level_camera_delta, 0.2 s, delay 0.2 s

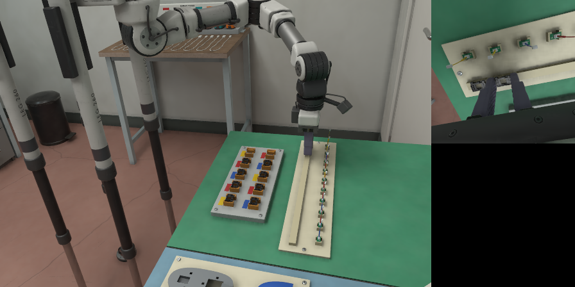R 206 519 848, 0 100 1, -29 1 -96, 24. Base. Camera 1346, -4 50 87, 100 8 0

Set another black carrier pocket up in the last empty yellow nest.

R494488500500500500496 B500500500
